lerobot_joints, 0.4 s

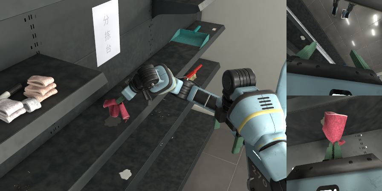R joints 113 56 -60 93 -128 110 -120, 559 -472 1262, 49 -44 -76, 67 74 0, 4. L joints 148 1 -73 80 -50 110 -87, 293 -57 1348, 0 0 -100, 0 100 0, 110. Torso joints 471. Camera 735 515 1949, -23 -80 -55, -96 27 1
{"right_j1.pos": 113.0, "right_j2.pos": 56.4, "right_j3.pos": -59.5, "right_j4.pos": 92.8, "right_j5.pos": -128.2, "right_j6.pos": 109.8, "right_j7.pos": -120.2, "right_grip.pos": 4, "left_j1.pos": 148.5, "left_j2.pos": 0.6, "left_j3.pos": -72.7, "left_j4.pos": 80.4, "left_j5.pos": -50.4, "left_j6.pos": 109.8, "left_j7.pos": -86.7, "left_grip.pos": 100, "t1.pos": 470.9}

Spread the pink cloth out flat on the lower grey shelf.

{"right_j1.pos": 112.9, "right_j2.pos": 56.5, "right_j3.pos": -59.6, "right_j4.pos": 92.8, "right_j5.pos": -128.2, "right_j6.pos": 109.9, "right_j7.pos": -120.2, "right_grip.pos": 3, "left_j1.pos": 148.4, "left_j2.pos": 0.6, "left_j3.pos": -72.7, "left_j4.pos": 80.4, "left_j5.pos": -50.4, "left_j6.pos": 109.7, "left_j7.pos": -86.6, "left_grip.pos": 100, "t1.pos": 470.9}
